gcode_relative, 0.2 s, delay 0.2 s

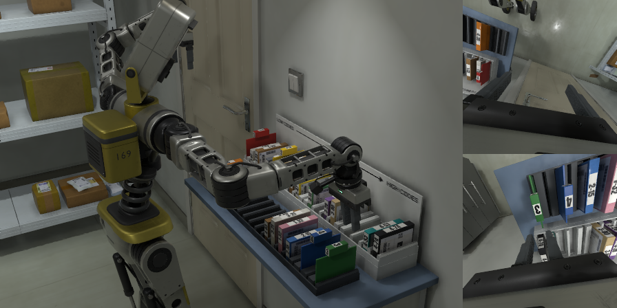R 319 -601 186, 14 -3 -99, 13 99 -1, 25. L 380 360 395, 0 0 -100, 0 100 0, 110. Base. Camera -590 -1447 941, 50 76 -41, 83 -56 -3

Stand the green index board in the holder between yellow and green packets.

T1 G91 G1 X-5.2 Y0.8 Z-11.4
